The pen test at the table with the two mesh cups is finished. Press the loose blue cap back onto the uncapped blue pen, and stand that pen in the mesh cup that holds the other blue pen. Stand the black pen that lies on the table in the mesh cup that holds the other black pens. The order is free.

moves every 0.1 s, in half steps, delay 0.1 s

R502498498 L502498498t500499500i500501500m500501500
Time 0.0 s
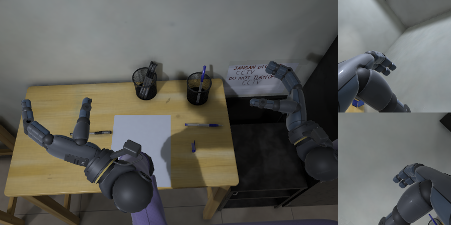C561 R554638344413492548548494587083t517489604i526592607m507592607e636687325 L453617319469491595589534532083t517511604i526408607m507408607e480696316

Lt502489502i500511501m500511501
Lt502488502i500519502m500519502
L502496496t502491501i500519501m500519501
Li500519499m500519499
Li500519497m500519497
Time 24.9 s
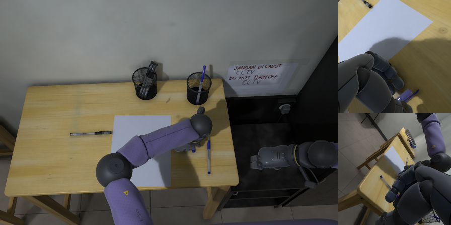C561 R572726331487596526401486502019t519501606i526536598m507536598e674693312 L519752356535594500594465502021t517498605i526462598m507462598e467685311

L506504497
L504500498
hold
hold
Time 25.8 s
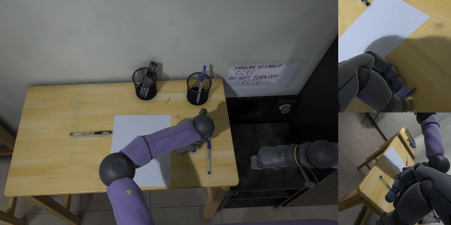C561 R572726331487596526401486502019t519501606i526536598m507536598e674693312 L520754356535594500594465501012t517490606i526462598m507462598e469686311

Lt501489500
Lt501487498
Lt500486498
hold
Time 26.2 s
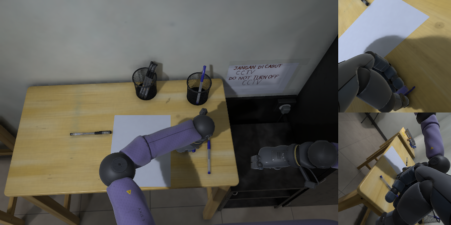C561 R572726331487596526401486502019t519501606i526536598m507536598e674693312 L520753356535594501594465501007t517483607i526461598m507461598e469686311

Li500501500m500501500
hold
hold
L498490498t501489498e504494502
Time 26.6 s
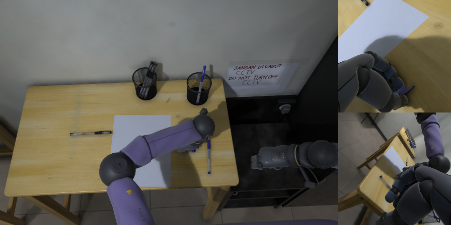C561 R572726331487596526401486502019t519501606i526536598m507536598e674693312 L521753356536593501593464501006t517483606i526461599m507461599e469686311

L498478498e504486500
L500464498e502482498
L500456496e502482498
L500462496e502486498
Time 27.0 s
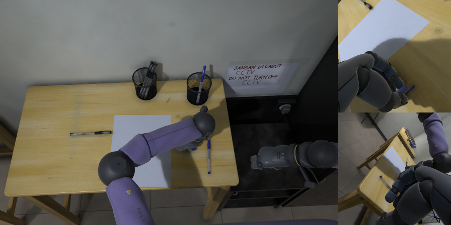C561 R572726331487596526401486502019t519501606i526536598m507536598e674693312 L520748356535594501594465501002t518479606i526461599m507461599e469684311

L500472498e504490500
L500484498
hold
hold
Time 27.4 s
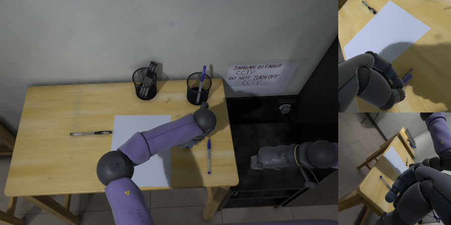C561 R572726331487596526401486502019t519501606i526536598m507536598e674693312 L520744356535594500594465501000t518473605i526462599m507462599e468681310

hold
hold
Lt499511501i500501499m500502499
hold
Lt498511501i500501500
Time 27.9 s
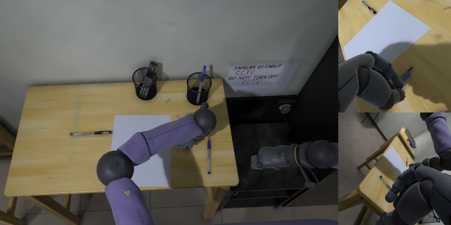C561 R572726331487596526401486502019t519501606i526536598m507536598e674693312 L520744356535594501594465501000t518474605i526462598m507462598e468681310

Lt498511500
Lt498510500
Lt499509500
Lt499506500
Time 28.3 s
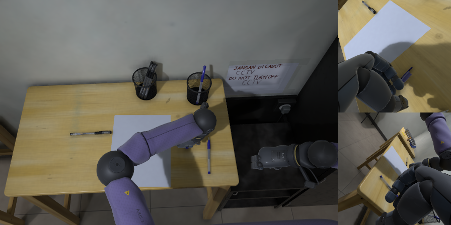C561 R572726331487596526401486502019t519501606i526536598m507536598e674693312 L520744356535594500594465501009t516488606i526464598m507464598e468681310

Lt499504500
Lt499503500
Lt500503500
Lt500503500
Lt500503500
L498498498500498500500
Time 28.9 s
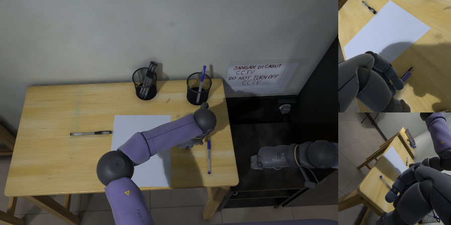C561 R572726331487596526401486502019t519501606i526536598m507536598e674693312 L520744356535594500594465501017t515496606i526464598m507464598e468681310

L484506504500494500500t500502500
L469514507500488498500t500502500
L459524510500484498500t499502500
L459532510500482498500
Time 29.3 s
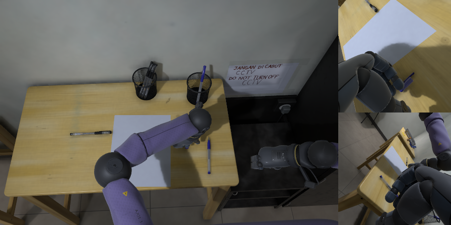C561 R572726331487596526401486502019t519501606i526536598m507536598e674693312 L516746357536593502593464507019t514498606i526464598m507464598e467682310

L479534508502488500500t500501500
L498528502t500501500
L510518501
L510510499500500500500
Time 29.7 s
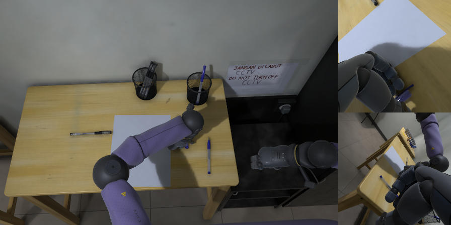C561 R572726331487596526401486502019t519501606i526536598m507536598e674693312 L512753359536593505592464514021t514500606i526464598m507464598e465686309

hold
Lm500500501
Li500497502m500499501
Li500496503m500499502
Li500495503m500498502
Lt501492501i500495504
Lt502486501i500494504m500498502
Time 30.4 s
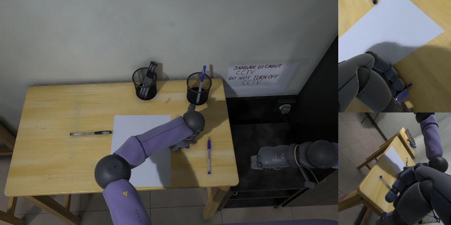C561 R572726331487596526401486502019t519501606i526536598m507536598e674693312 L513754359536593506592464514021t514500606i526464598m507464598e466687310

Lt501486501
Lt501486500
Lt501486499i500495503
Lt501486499
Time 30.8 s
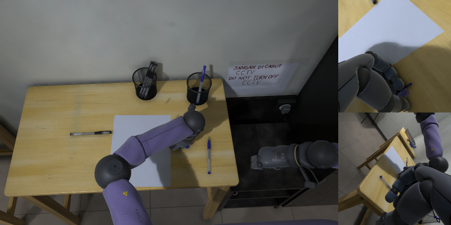C561 R572726331487596526401486502019t519501606i526536598m507536598e674693312 L513754359536593506592464514009t515488607i526464598m507464598e466687310

Lt501486498i500496502m500501500
Lt500486498i500497501m500502499
Li500499501m500504498
Li500500499
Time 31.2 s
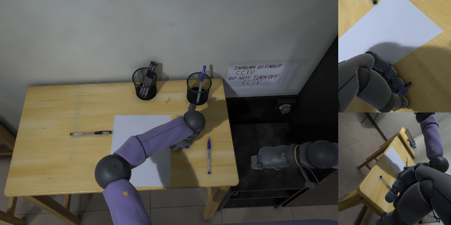C561 R572726331487596526401486502019t519501606i526536598m507536598e674693312 L514753359536593506592464513007t515484607i526462599m507462599e466686310

Li500502499
Li500503499
Li500504499
hold
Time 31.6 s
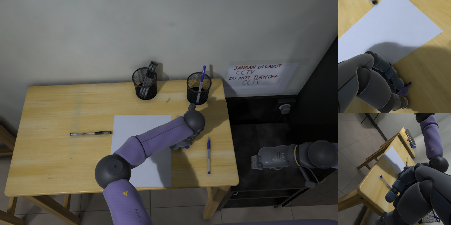C561 R572726331487596526401486502019t519501606i526536598m507536598e674693312 L514754359536593506592464514007t515485607i526463598m507463598e466687310

L498498496
L500490496
L500478496
L500464498
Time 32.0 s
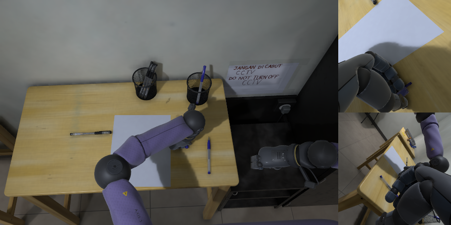C561 R572726331487596526401486502019t519501606i526536598m507536598e674693312 L513753359536593505592464514006t515484607i526463599m507463599e466686310

L500456498
L500458498
L500472498
hold
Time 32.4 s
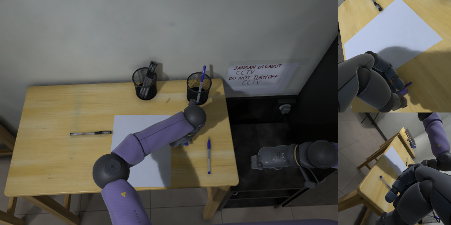C561 R572726331487596526401486502019t519501606i526536598m507536598e674693312 L513745359536593505592464514006t515484607i526463600m507463600e465683309

hold
hold
L504496500500490500500
L508496501500480500500
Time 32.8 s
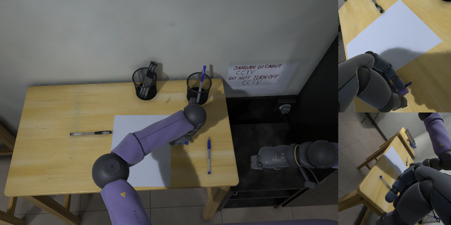C561 R572726331487596526401486502019t519501606i526536598m507536598e674693312 L513744359535593506592464514006t515484607i526463600m507463600e465682309

L512494503498470500500
L513494505498464502500
L513494505498462502500
L515494505500462502500
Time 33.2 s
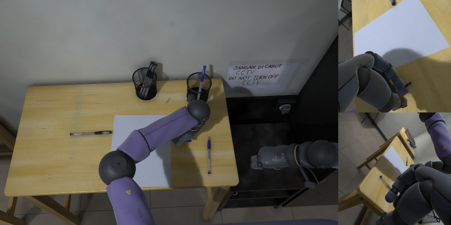C561 R572726331487596526401486502019t519501606i526536598m507536598e674693312 L516744361532594513587465536006t515484607i526463600m507463600e469682311

L515492505500462502500e529496511
L515492505498464500500
L513492507498464500500
L513494505498462500500
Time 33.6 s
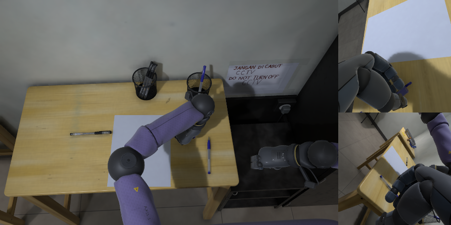C561 R572726331487596526401486502019t519501606i526536598m507536598e674693312 L519743363527594520574467559006t515484607i526463600m507463600e475682313

L515494505500462502500
L515494505500462502500
L515496507498462500500
L513496507498462500500
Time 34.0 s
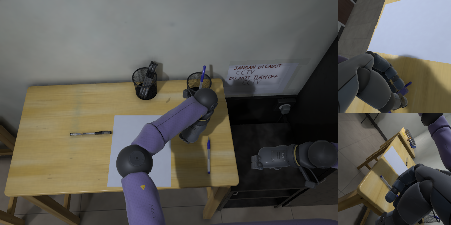C561 R572726331487596526401486502019t519501606i526536598m507536598e674693312 L522742364519595526554468577006t515484607i526463600m507463600e480683315

L513494505498462500500
L513494505498462500500
L515496507498462500500
L515496507498462500500
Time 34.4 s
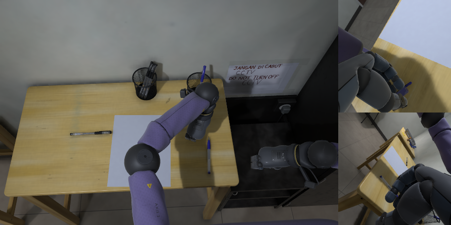C561 R572726331487596526401486502019t519501606i526536598m507536598e674693312 L524741366510595529530469590006t515484607i526463600m507463600e484684317

L515496505500462500500
L513496505500462500500
L513496507498464500500
L513496507498464500500
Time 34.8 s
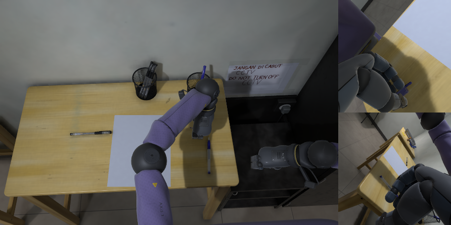C561 R572726331487596526401486502019t519501606i526536598m507536598e674693312 L527741368502595530504470595006t515484607i526463600m507463600e489686318

L513498507498462500500
R496498498 L513498507498462498500
R486500499500502496500 L515498507498462498500
R474504501495502492500 L513498505500462500500
